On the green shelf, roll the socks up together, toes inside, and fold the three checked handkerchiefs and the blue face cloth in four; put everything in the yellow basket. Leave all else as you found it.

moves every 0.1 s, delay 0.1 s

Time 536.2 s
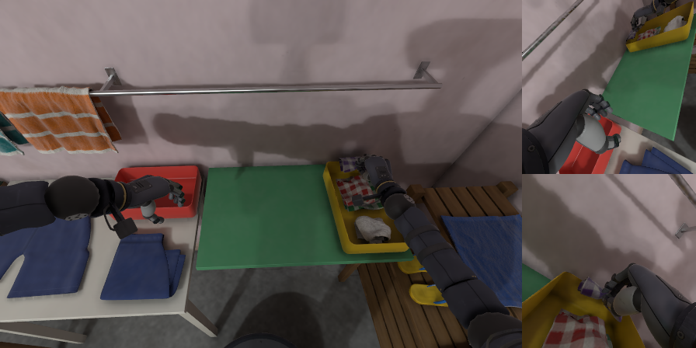C550 R587652386496575566496434575000t516544623i522557625m504555624r488551622l472553609e602617259 L445627327505600507441509420043t515482624i521424625m504424625r487424622l472421609e368550261 E500550

R502505488496500499500e515491494
R501505487496500499500e515491494
R501505487496500500500e512492494
R501505488496500500500e511493494
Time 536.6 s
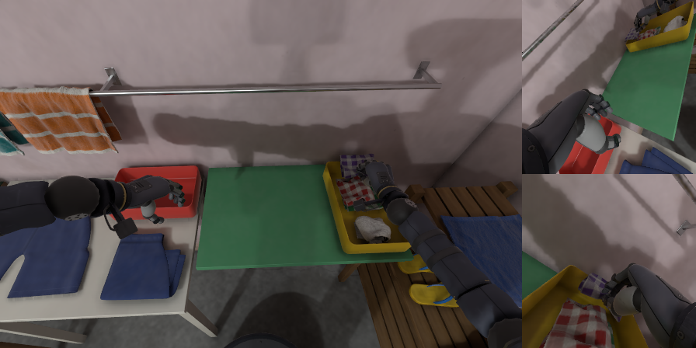C550 R587654381496579562495438578000t516544623i522557625m504555624r488551622l472553609e607614257 L445627327505600507441509420043t515482624i521424625m504424625r487424622l472421609e368550261 E500550

R500505488496500500500e511493495
R501505487495501499500e513490496
R501504487495500499500e515487498
R501504488494500500500e515487499
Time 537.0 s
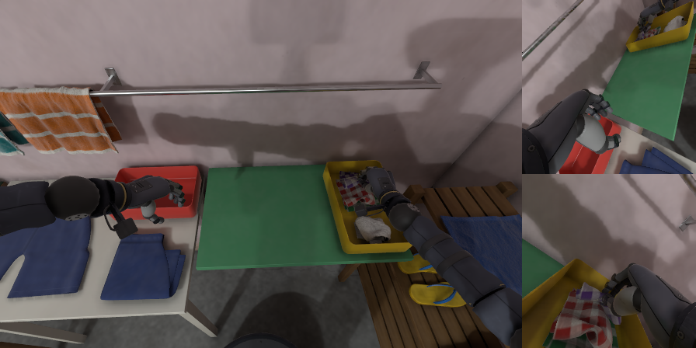C550 R588657375498583556495444583000t516544623i522557625m504555624r488551622l472553609e613611254 L445627327505600507441509420043t515482624i521424625m504424625r487424622l472421609e368550261 E500550

R501504488494500500500e514488499
R500504488494500500500e513487499
R500504488494500500500e511487499
R500503490495500500500e509490499
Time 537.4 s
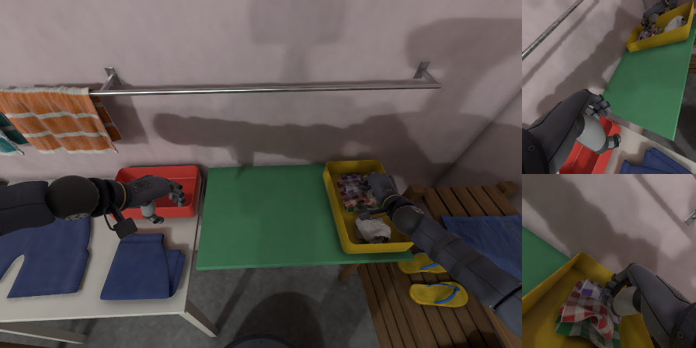C550 R588659369498587549495451587000t516544623i522557625m504555624r488551622l472553609e619605254 L445627327505600507441509420043t515482624i521424625m504424625r487424622l472421609e368550261 E500550

R500502492497500500500e506493499
R501501496
hold
hold
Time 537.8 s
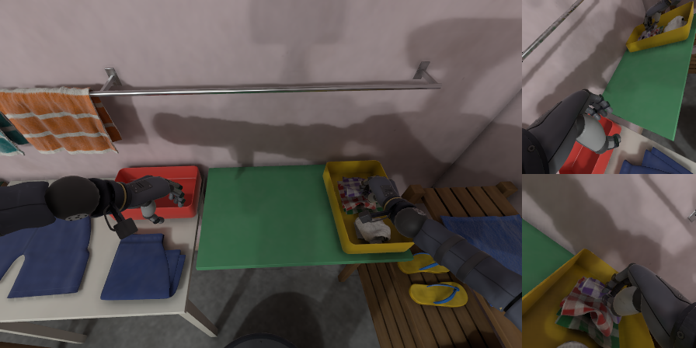C550 R588660366498589545495455589000t516544623i522557625m504555624r488551622l472553609e621602253 L445627327505600507441509420043t515482624i521424625m504424625r487424622l472421609e368550261 E500550

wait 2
R500496501
R500492503
R499489504500499500500
R499486504
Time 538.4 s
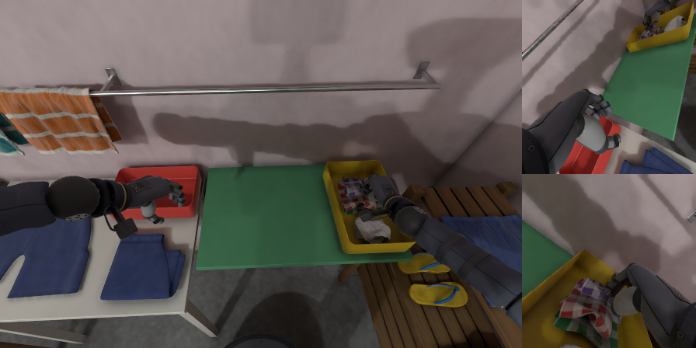C550 R588658367498589545496455589000t516544623i522557625m504555624r488551622l472553609e622601254 L445627327505600507441509420043t515482624i521424625m504424625r487424622l472421609e368550261 E500550

R499484505
R500483506
R499483506499500500500
R499482506498500500500
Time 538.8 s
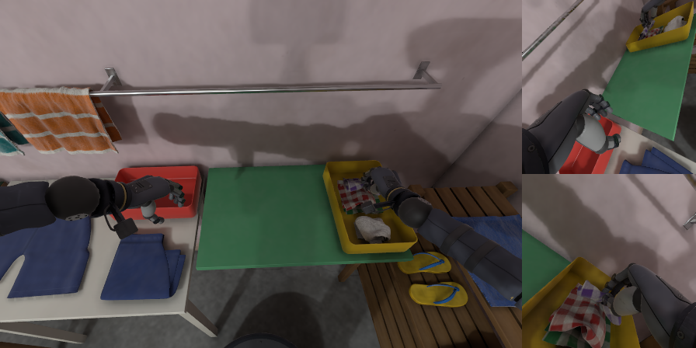C550 R588652369497589545495455589000t516544623i522557625m504555624r488551622l472553609e624597256 L445627327505600507441509420043t515482624i521424625m504424625r487424622l472421609e368550261 E500550

R499481507497499500500
R498480508497499500500
R498480508497500499500
R497480507497500500500
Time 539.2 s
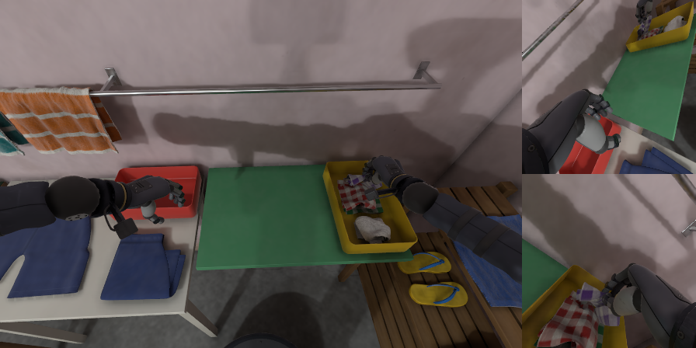C550 R587644372497591542494458591000t516544623i522557625m504555624r488551622l472553609e627590261 L445627327505600507441509420043t515482624i521424625m504424625r487424622l472421609e368550261 E500550

R495479505497500500500
R493479503497500500500
R488478500496500500500
R484478497495500500500
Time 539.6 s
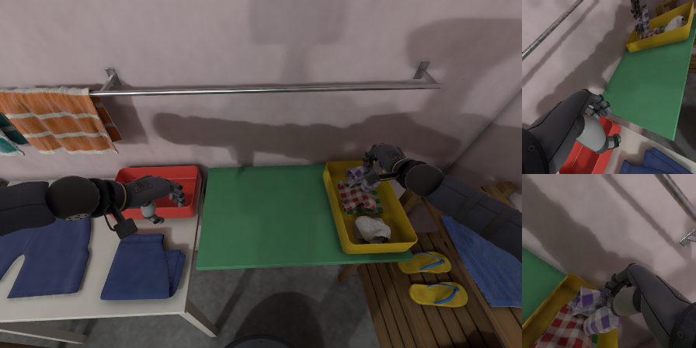C550 R585635374498593538494462592000t516544623i522557625m504555624r488551622l472553609e628585265 L445627327505600507441509420043t515482624i521424625m504424625r487424622l472421609e368550261 E500550

R481478494495500499500
R478480491495500499500
R476483489495500500500e498495510
R475486488496500500500e497496510
